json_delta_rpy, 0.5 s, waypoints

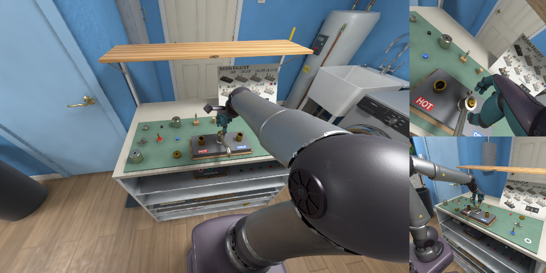R 488 -1 137, -6 0 -100, 100 4 -6, 52, tips 15 13 124, 24 80 125, 6 81 125, -10 40 66, -21 39 60. Base. Head -7 46. Camera 21 143 579, 69 -9 -72, -13 -99 0

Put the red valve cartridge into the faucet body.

{"arm": {"position": {"x": 0.1, "y": 0.6, "z": 5.8}, "thumb": {"thumb_x": 0.0, "thumb_y": -0.3, "thumb_z": 0.0}, "index": {"index_x": -0.5, "index_y": 2.0, "index_z": 0.5}, "middle": {"middle_x": 0.0, "middle_y": -2.5, "middle_z": -1.0}, "ring": {"ring_x": -0.1, "ring_y": -0.4, "ring_z": -0.7}, "little": {"little_x": 0.2, "little_y": 0.0, "little_z": 0.1}}, "base": {"forward": 0.1, "left": -0.1, "turn_left": 0.0}}
